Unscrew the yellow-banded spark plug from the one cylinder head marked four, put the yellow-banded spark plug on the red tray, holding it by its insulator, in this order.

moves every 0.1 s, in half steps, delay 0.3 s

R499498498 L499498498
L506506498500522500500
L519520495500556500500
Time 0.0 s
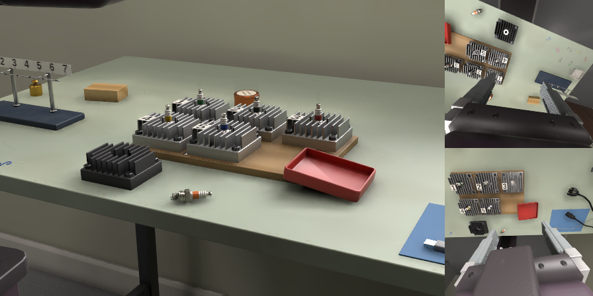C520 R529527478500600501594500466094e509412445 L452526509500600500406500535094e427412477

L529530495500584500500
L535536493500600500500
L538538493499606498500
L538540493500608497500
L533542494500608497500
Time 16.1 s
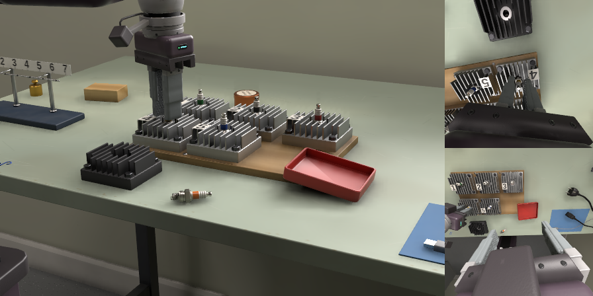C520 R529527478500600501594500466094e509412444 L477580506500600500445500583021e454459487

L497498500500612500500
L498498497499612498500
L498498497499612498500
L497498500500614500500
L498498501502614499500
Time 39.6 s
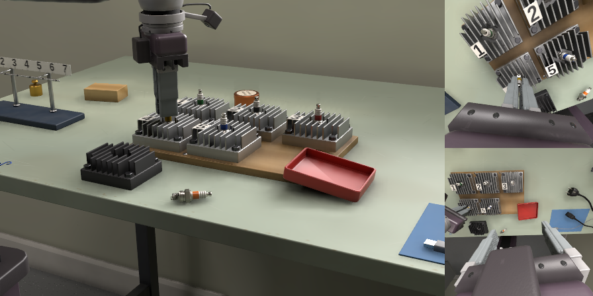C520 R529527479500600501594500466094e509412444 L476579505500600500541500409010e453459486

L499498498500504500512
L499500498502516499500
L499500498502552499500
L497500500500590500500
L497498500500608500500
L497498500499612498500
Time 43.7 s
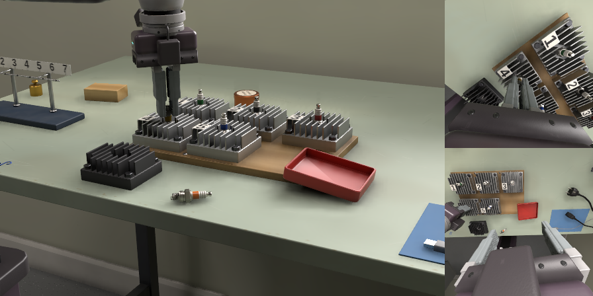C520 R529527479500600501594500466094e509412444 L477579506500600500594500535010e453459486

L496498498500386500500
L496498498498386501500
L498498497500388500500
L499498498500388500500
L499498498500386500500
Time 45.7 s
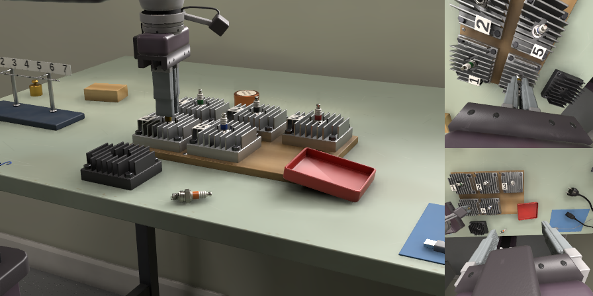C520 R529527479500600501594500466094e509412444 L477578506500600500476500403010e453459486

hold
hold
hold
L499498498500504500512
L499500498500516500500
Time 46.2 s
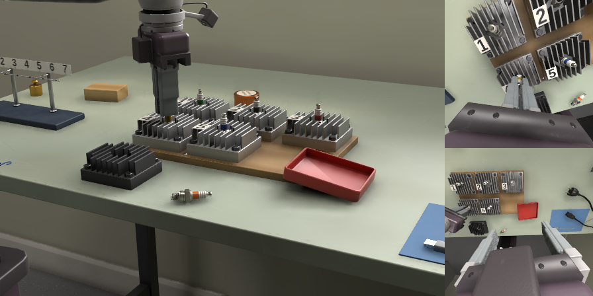C520 R529527478500600501594500466094e509412444 L476578505500600500545500411009e453459486

L496502498500552500500
L497500500500590500500
L497498500499608498500
L499498498499612498500
L499498498500614500500
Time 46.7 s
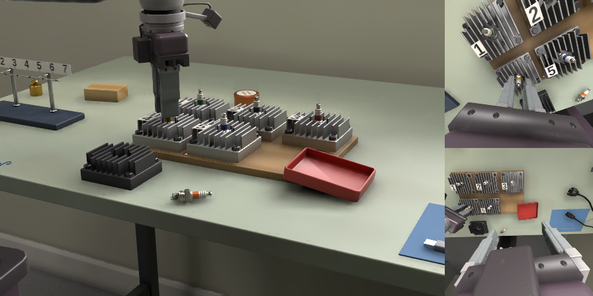C520 R529527478500600501594500466094e509412444 L477578505500600500530500405021e453459486

L499498498500614500500
L497498500499614498500
L497498500499612498500
L497500500500612500500
L498500497500614500500
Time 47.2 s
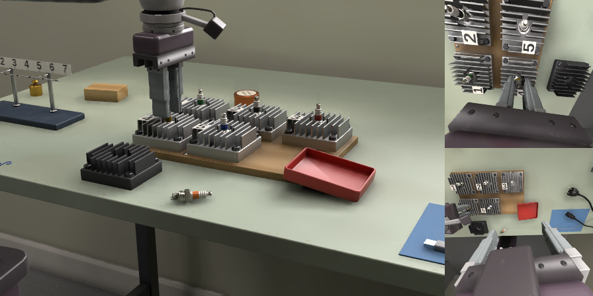C520 R529527478500600501594500466094e509412444 L477578505500600500435500424021e453459485

L498498497500614500500
L499498498500612500500
L499498498500612500500
L497498500499614498500
L497498500499614498500
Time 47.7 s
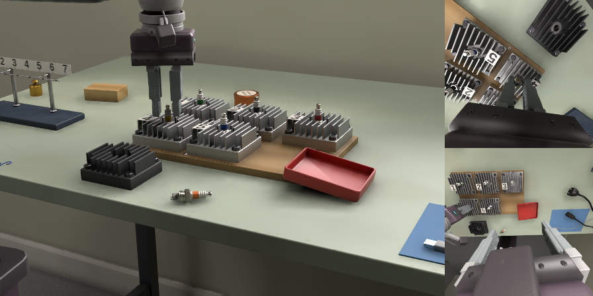C520 R529527478500600501594500466094e509412444 L477579505500600500401500517021e453459485

L497498500500612500500
L499498498500612500500
L499498498500612500500
L499498498500612500500
L496498498500614500500
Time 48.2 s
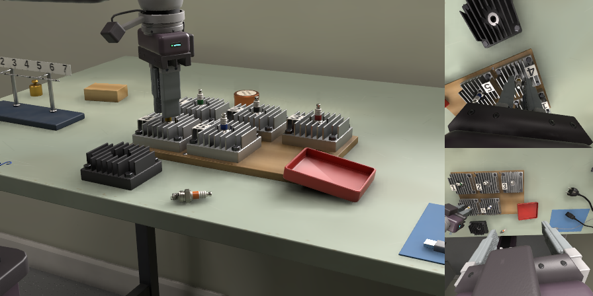C520 R529527479500600501594500466094e509412444 L477579506500600500463500593021e453459486

L497498500500614500500
L497498500500612500500
L499498498500612500500
L498500497499614498500
L499500498499614498500
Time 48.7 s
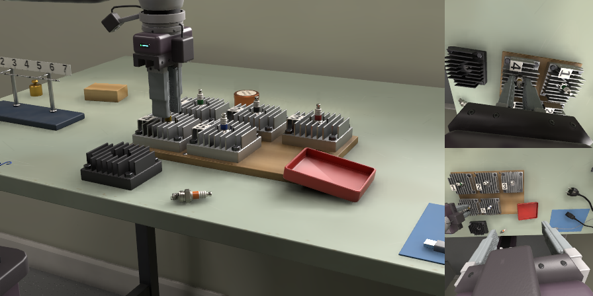C520 R529527478500600501594500466094e509412444 L477578506500600500561500579021e453459486

L497498500500612497500
L497498500502612499500
L497498500500604500479
L499498498500564500500
L499498498500510500500
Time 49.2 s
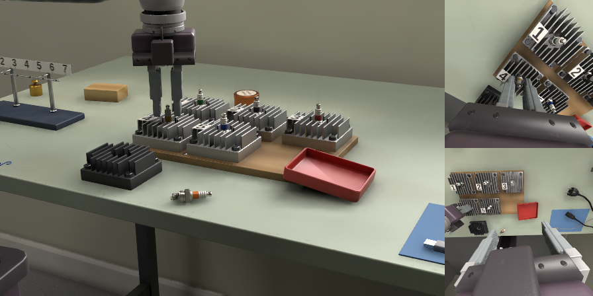C520 R529527478500600501594500466094e509412444 L477579506500600500599500489021e453459486

L497498500500452500500
L497498500500410500500
L497498500500390500500
L496498498500386500500
L496498498501386502500
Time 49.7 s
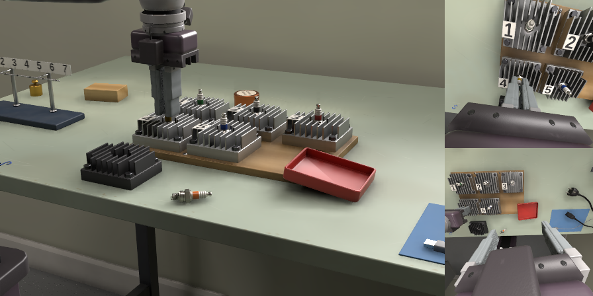C520 R529527478500600501594500466094e509412444 L477579505500600500590500456009e453459485

L496498498501386502500
L496498498501388502500
L496498498500386500500
L496498498500386500500
L496498498498386501500
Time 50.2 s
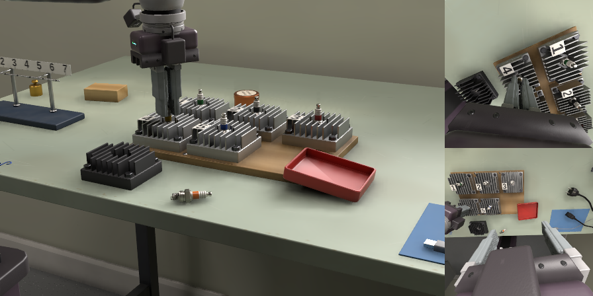C520 R529527478500600501594500466094e509412444 L477578506500600500585500553010e453459485

L498498497498388501500
L498498497500386500500
L498498497500386500500
L499498498500388500500
L499498498500388500500
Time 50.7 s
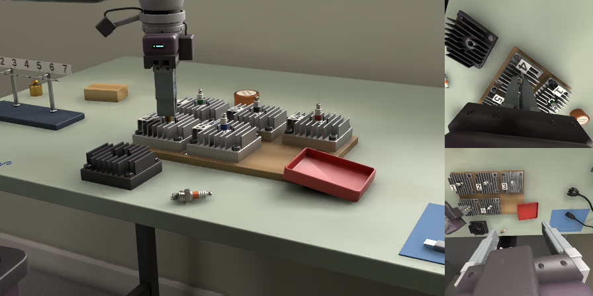C520 R529527479500600501594500466094e509412444 L477578506500600500498500600010e453459485

L500498500500386500500
L497498500500386500500
L497498500500386500500
L497498500500386500500
L497498500500386500500
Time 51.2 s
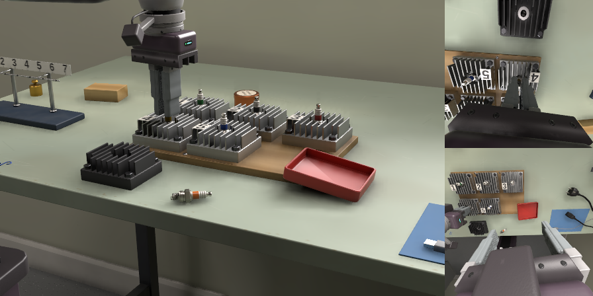C520 R529527478500600501594500466094e509412444 L477578505500600500414500550010e453459485

L496496498501386502500
L496496498501386502500
L496496498501388502500
L496496498502388499500
L496496498502386499500
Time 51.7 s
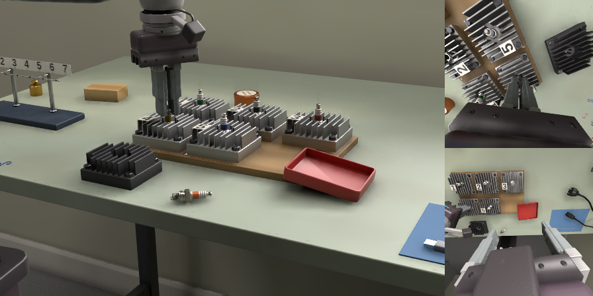C520 R529527479500600501594500466094e509412444 L477578506500600500413500451010e453459486

L496494498500386500500
L498494497498386501500
L499494498500394500500
L499494498500432500500
hold
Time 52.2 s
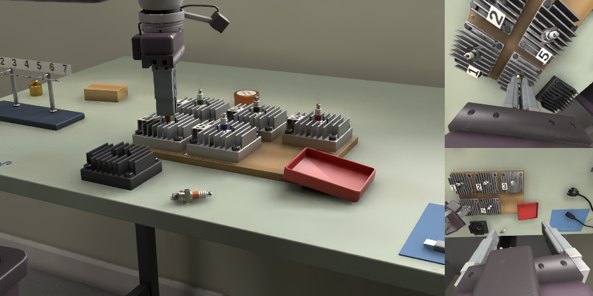C520 R529527479500600501594500466094e509412444 L476578506500600500496500400010e453459485

L500496500500496500500
hold
hold
L500498500502504499512
L500500500502516499500
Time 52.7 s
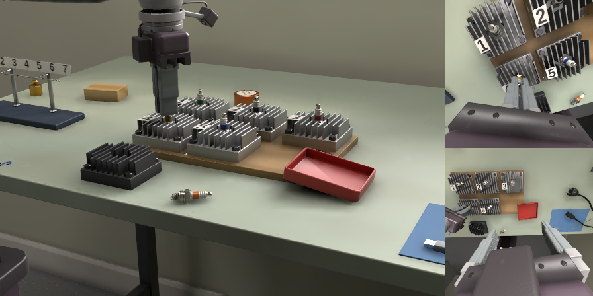C520 R529527478500600501594500466094e509412444 L476578505500600500545500411009e453459485

L499500498500552500500
L496500498500590500500
L496498498500610500500
L496498498499612498500
L499498498499612498500
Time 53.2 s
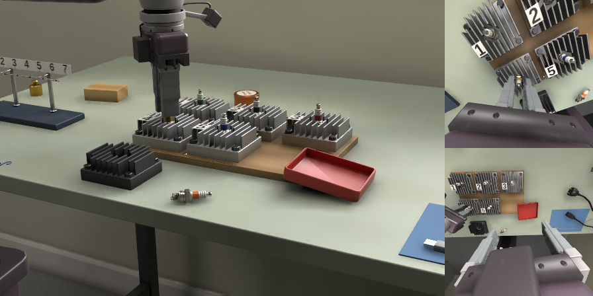C520 R529527478500600501594500466094e509412444 L477578506500600500530500405021e453459485

L499498498500612500500
L499500498500614500500
L497500500500614500500
L497498500499614498500
L497498500499612498500
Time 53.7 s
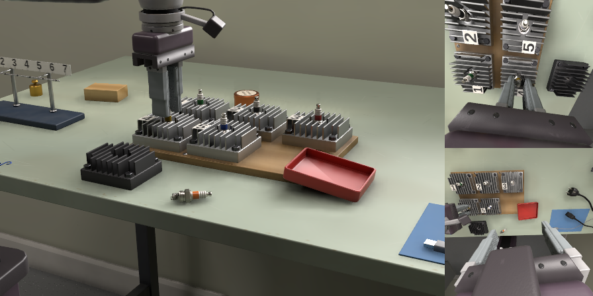C520 R529527478500600501594500466094e509412444 L477578505500600500435500424021e453459485

L499498498500612500500
L499498498500614500500
L499498498500614500500
L497498500500612500500
L496498498500612500500
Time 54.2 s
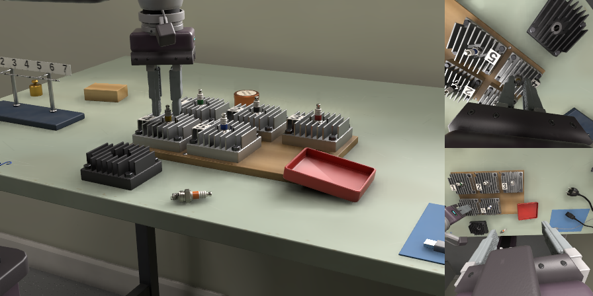C520 R529527478500600501594500466094e509412444 L477578506500600500401500516021e453459485

L499498498500612500500
L499498498500614500500
L499498498500614500500
L496498498500612500500
L497498500500612500500
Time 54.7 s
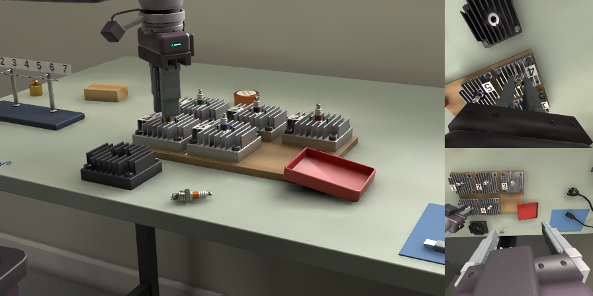C520 R529527478500600501594500466094e509412444 L477578506500600500463500593021e453459485

L497498500500612500500
L499498498499612498500
L499498498499614498500
L497498500500614500500
L497500500500612500500
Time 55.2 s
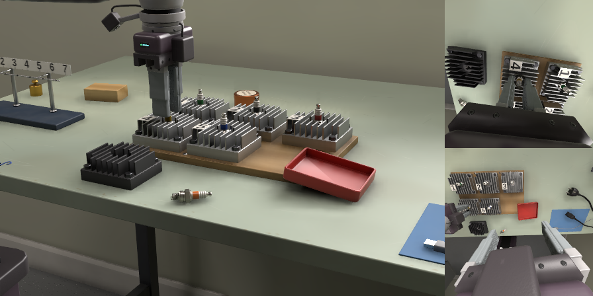C520 R529527478500600501594500466094e509412444 L477578506500600500561500580021e453459485

L499500498500612500500
L499498498500614497500
L499498498500606497479
L496498498500562500500
L497498500500510500500
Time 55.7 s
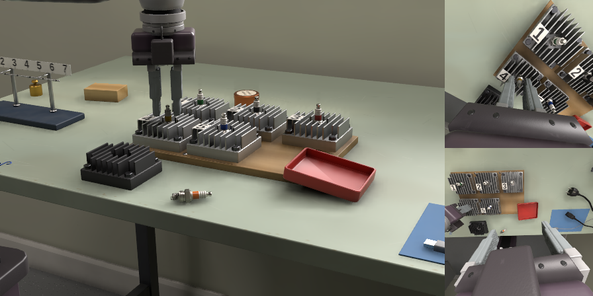C520 R529527478500600501594500466094e509412444 L477578506499600500599501489021e453459485

L497498500500452500500
L497498500500410500500
L497498500500390500500
L497498500501386502500
L496498498501386502500
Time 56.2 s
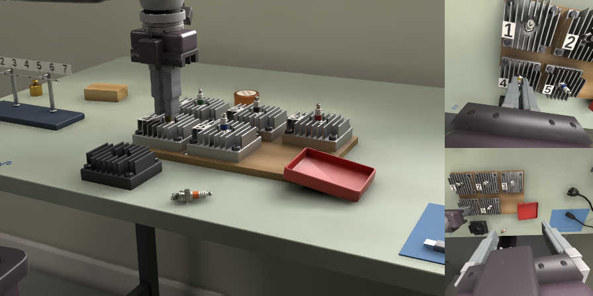C520 R529527478500600501594500466094e509412444 L477578505500600500590500456009e453459485

L496498498500386500500
L496498498500386500500
L496498498500386503500
L496498498500388503500
L496498498500388500500
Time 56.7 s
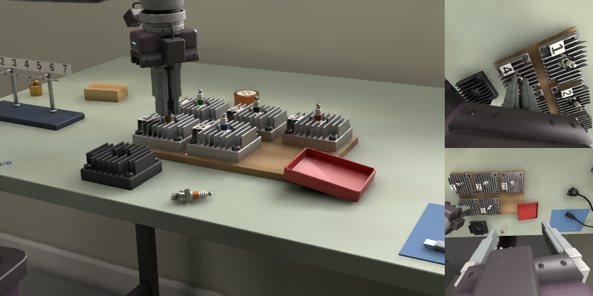C520 R529527478500600501594500466094e509412444 L477578506500600500585500553010e453459485

L498498497500386500500
L498498497500386500500
L499498498500386500500
L499498498500386500500
L499498498500386500500
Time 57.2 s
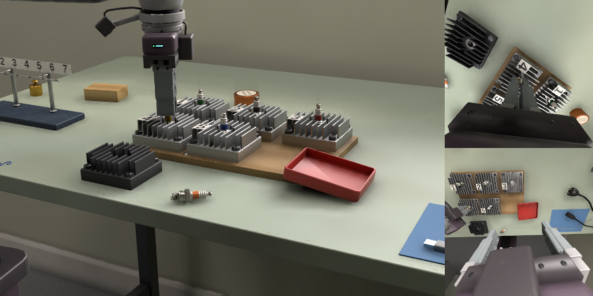C520 R529527478500600501594500466094e509412444 L477578506500600500498500600010e453459485

L497498500500388500500
L497498500500388500500
L497498500500386500500
L497498500503386500500
L497498500503386500500
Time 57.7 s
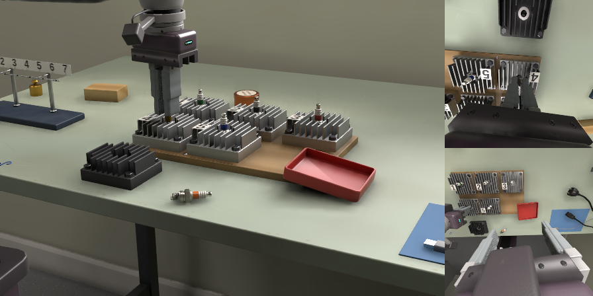C520 R529527478500600501594500466094e509412444 L477578505500600500414500550010e453459485

L496496498500386500500
L496496498500386500500
L496496498500386500500
L496496498500386500500
L496496498500386500500
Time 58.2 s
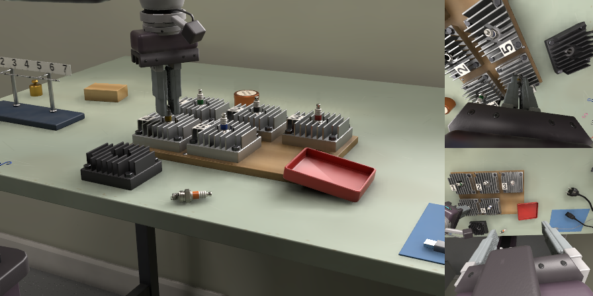C520 R529527479500600501594500466094e509412444 L477578505500600500412500452010e453459485

L496494498501386502500
L498494497501388502500
L499494498500394500500
L499494498500432500500
L499496498500474500500
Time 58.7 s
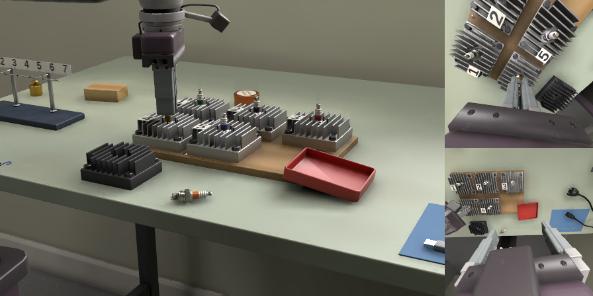C520 R529527479500600501594500466094e509412444 L477578506500600500496500400010e453458485

hold
hold
L497498500500504500512
L497500500500516500500
L499500498499552498500
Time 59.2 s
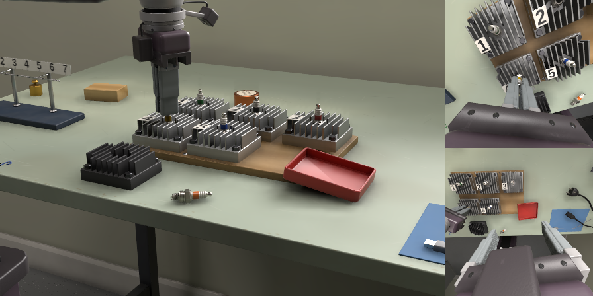C520 R529527478500600501594500466094e509412444 L477578505500600500545500411009e453458485

L499500498499590498500
L497498500502608499500
L496498498502612499500
L498498497500614500500
L499500498498614501500
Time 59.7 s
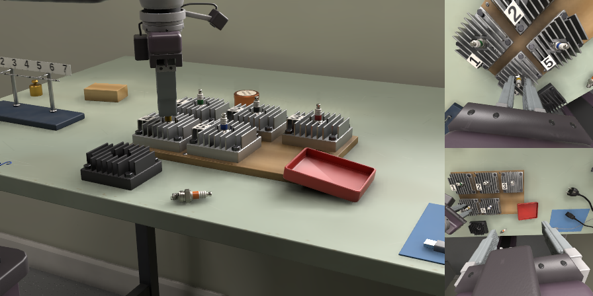C520 R529527478500600501594500466094e509412444 L477578506500600500501500400021e453459485

L499500498499614498500
L497498500499612498500
L497498500500612500500
L499498498500612500500
L498498497500614500500
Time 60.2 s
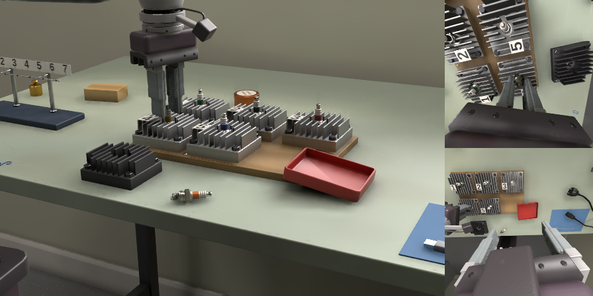C520 R529527478500600501594500466094e509412444 L477578505500600500415500448021e453459485

L497498500500614500500
L497498500500612500500
L497498500500612500500
L499498498500612500500
L499498498500614500500
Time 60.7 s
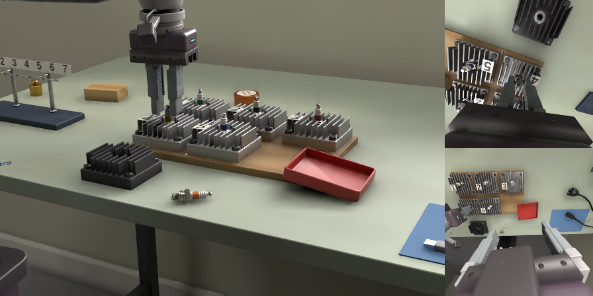C520 R529527478500600501594500466094e509412444 L477578506500600500411500546021e453459485

L499498498500614500500
L496498498500612500500
L496498498500612500500
L497498500500612500500
L499500498500614500500
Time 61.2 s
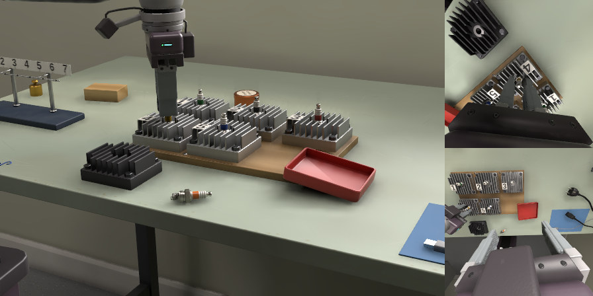C520 R529527478500600501594500466094e509412444 L477578506500600500494500600021e453459485

L499500498500614500500
L499498498500612500500
L497498500500612500500
L497498500500614500500
L497498500499614498500
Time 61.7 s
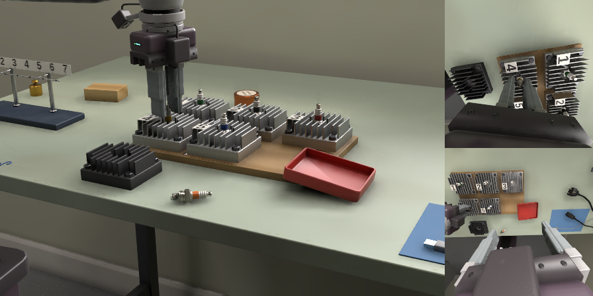C520 R529527478500600501594500466094e509412444 L477578505500600500582500557021e453459485

L499498498499612498500
L499498498500604500479
L499498498500562500500
L499498498500510500500
L497498500500452500500
